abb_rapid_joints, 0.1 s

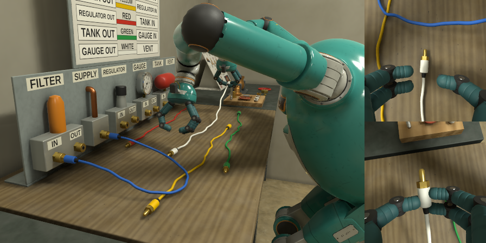R joints 151 82 -109 126 -77 104 72, 407 -315 129, -5 -48 -87, -99 10 0, 8, tips 0 -14 129, 12 12 131, -12 10 131. L joints 135 72 -99 120 -85 97 67, 456 257 64, 4 41 -91, 99 -10 -1, 30, tips 0 24 130, 12 -23 131, -12 -23 131. Torso joints 339. Base. Camera 166 1045 325, 31 -91 -26, -95 -33 1
T_ROB_R: MoveAbsJ [150.8,82.3,-109.0,125.7,-76.8,104.5,72.1], vmax, fine, tool0;
T_ROB_R: g_MoveTo 8.3;
T_ROB_R: Set_thumb [0.0,-14.1,128.9];
T_ROB_R: Set_index [11.5,12.3,130.6];
T_ROB_R: Set_middle [-11.5,10.2,130.7];
T_ROB_L: MoveAbsJ [134.9,72.3,-99.4,120.4,-85.2,96.8,67.0], vmax, fine, tool0;
T_ROB_L: g_MoveTo 30.2;
T_ROB_L: Set_thumb [0.0,24.1,129.6];
T_ROB_L: Set_index [11.5,-23.4,130.7];
T_ROB_L: Set_middle [-11.5,-23.1,130.5];
Set_torso [339.2];
Set_base [0.0,0.0,0.0];

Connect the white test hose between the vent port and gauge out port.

T_ROB_R: MoveAbsJ [150.8,82.3,-109.0,125.7,-76.7,104.5,72.1], vmax, fine, tool0;
T_ROB_R: g_MoveTo 0.0;
T_ROB_R: Set_thumb [0.0,1.8,118.7];
T_ROB_R: Set_index [11.5,-1.8,122.5];
T_ROB_R: Set_middle [-11.5,-4.0,122.0];
T_ROB_L: MoveAbsJ [132.1,76.7,-98.6,121.1,-85.8,91.7,63.2], vmax, fine, tool0;
T_ROB_L: g_MoveTo 30.0;
T_ROB_L: Set_thumb [0.0,24.0,129.6];
T_ROB_L: Set_index [11.5,-23.3,130.8];
T_ROB_L: Set_middle [-11.5,-23.4,130.7];
